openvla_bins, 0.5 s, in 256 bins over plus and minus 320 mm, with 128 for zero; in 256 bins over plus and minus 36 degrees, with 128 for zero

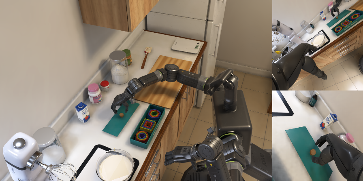R -95 131 1714, 6 72 69, -100 7 2, 45, tips 15 17 124, 24 77 126, 6 77 125, -10 41 66, -21 39 60. L 197 313 1178, 6 72 69, 90 26 -35, 96, tips 15 12 123, 21 -106 124, 4 -106 125, -13 -107 122, -28 -104 102. Base. Camera 1331, -6 -72 -69

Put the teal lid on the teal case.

129 133 135 128 128 128 121 128 128 128 128 128 128 128 128 128 128 128 128 128 128 128 128 128 128 128 128 128 255 128 128 128 128 128 128 128 128 128 128 128 128 128 128 128 128 128 128
